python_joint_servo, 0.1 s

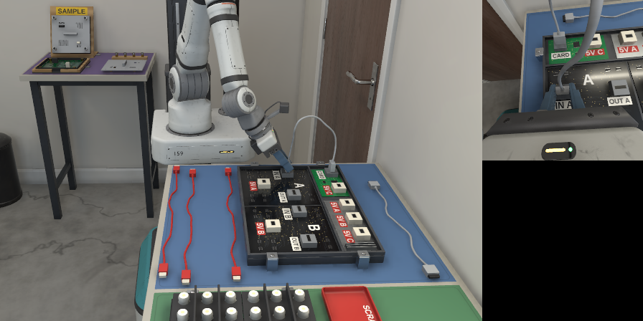R joints -18 21 131 72 36 -132, 436 254 875, 4 60 -80, 100 -6 0, 25. Torso joints 430. Base. Camera 1584 -25 1460, -89 12 -44, 12 99 2
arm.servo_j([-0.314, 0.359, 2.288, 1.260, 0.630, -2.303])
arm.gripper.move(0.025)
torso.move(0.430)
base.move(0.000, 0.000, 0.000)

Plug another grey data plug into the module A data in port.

arm.servo_j([-0.313, 0.356, 2.285, 1.239, 0.635, -2.279])
arm.gripper.move(0.043)
